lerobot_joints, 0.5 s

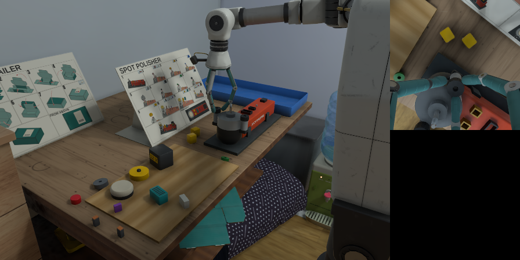R joints 92 67 -98 81 -89 81 -82, 552 -429 876, 0 0 -100, 11 -99 0, 30, tips 0 -22 199, 18 9 200, -18 12 199. Torso joints 340. Base. Camera -3 468 1297, 53 -73 -44, -81 -59 0
{"j1.pos": 91.8, "j2.pos": 66.5, "j3.pos": -97.7, "j4.pos": 80.8, "j5.pos": -89.3, "j6.pos": 81.5, "j7.pos": -82.2, "grip.pos": 17, "thumb_x.pos": 0.0, "thumb_y.pos": -21.7, "thumb_z.pos": 198.7, "index_x.pos": 18.5, "index_y.pos": 8.7, "index_z.pos": 199.5, "middle_x.pos": -18.4, "middle_y.pos": 12.0, "middle_z.pos": 199.3, "t1.pos": 340.4, "forward.pos": 0.0, "left.pos": 0.0, "turn_left.pos": 0.0}

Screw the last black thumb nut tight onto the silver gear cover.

{"j1.pos": 91.8, "j2.pos": 66.5, "j3.pos": -97.9, "j4.pos": 80.5, "j5.pos": -89.1, "j6.pos": 81.4, "j7.pos": -147.0, "grip.pos": 19, "thumb_x.pos": 0.0, "thumb_y.pos": -23.0, "thumb_z.pos": 199.7, "index_x.pos": 20.4, "index_y.pos": 10.7, "index_z.pos": 199.5, "middle_x.pos": -20.0, "middle_y.pos": 12.2, "middle_z.pos": 199.3, "t1.pos": 340.7, "forward.pos": 0.0, "left.pos": 0.2, "turn_left.pos": 0.0}
